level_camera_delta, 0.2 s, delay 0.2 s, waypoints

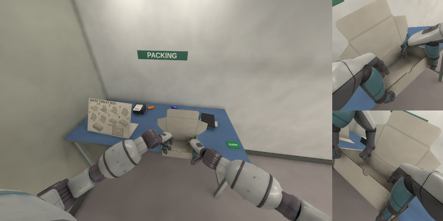R 182 717 493, -10 95 28, -13 -29 95, 114, tips 21 -14 151, 29 114 157, 6 126 155. L 13 666 487, 12 99 2, -38 7 -92, 60, tips 21 -18 153, 30 -98 155, 6 -98 154. Base. Head 17 36. Camera 1550, 0 58 81, 100 0 0

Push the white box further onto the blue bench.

R497489512494498504505t500500500i501515496m500504499 L507546511495512497501t500500500i500500500m500500500 B500500501 E498501
